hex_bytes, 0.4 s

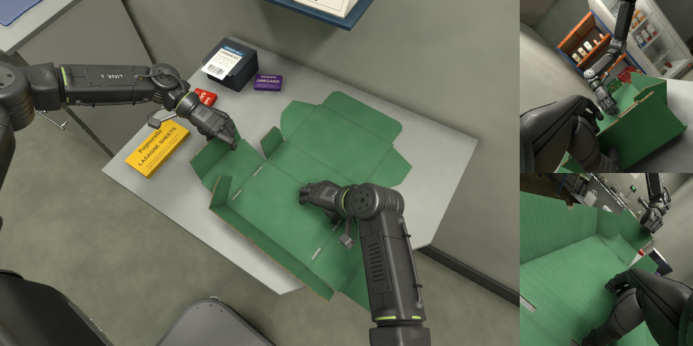R 76 737 277, -2 100 3, -79 -3 61, 77, tips 13 -6 104, 18 83 105, 3 84 105, -10 83 102, -23 83 88. L -137 659 412, 35 91 -23, -75 42 51, 31, tips 12 -10 91, 13 -68 91, 5 -37 63, -8 -34 56, -18 -33 50. Base. Camera 751, -7 89 46, 100 8 0

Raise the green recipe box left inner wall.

8048007FD8008008003BF7F48018008008008008027F47FC80080080080080080089E44D95F73B7EF803A3C800800800800800800800800800800800800800800800800800800
